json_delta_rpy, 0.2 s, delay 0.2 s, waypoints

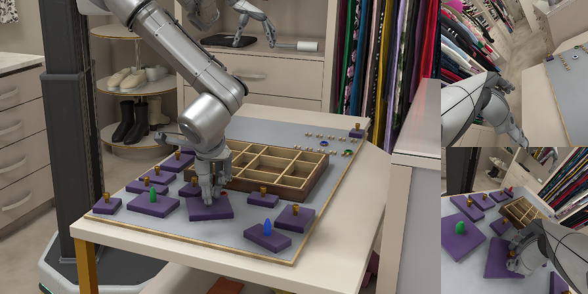R 344 -652 49, 0 0 -100, 24 97 0, 22, tips 15 32 135, 25 70 136, 6 69 136, -11 43 71. L 475 105 242, 0 0 -100, -100 0 0, 104, tips 9 10 133, 25 -112 135, 6 -113 135, -11 -113 131. Base. Camera 367 -1716 563, 0 94 -35, 100 0 0

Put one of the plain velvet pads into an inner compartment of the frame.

{"right": {"position": {"x": 0.6, "y": -0.3, "z": -0.7}, "rotation": {"roll": 0.1, "pitch": 0.1, "yaw": 0.4}, "grip": 0.10, "thumb": {"thumb_x": 1.0, "thumb_y": 7.4, "thumb_z": 0.0}, "index": {"index_x": 0.0, "index_y": -8.3, "index_z": -2.0}, "middle": {"middle_x": 0.0, "middle_y": 0.1, "middle_z": 0.0}, "ring": {"ring_x": 0.0, "ring_y": 0.0, "ring_z": 0.1}}, "left": {"position": {"x": 0.3, "y": 0.1, "z": -0.2}}, "base": {"forward": 0.3, "left": 0.0, "turn_left": 0.0}}
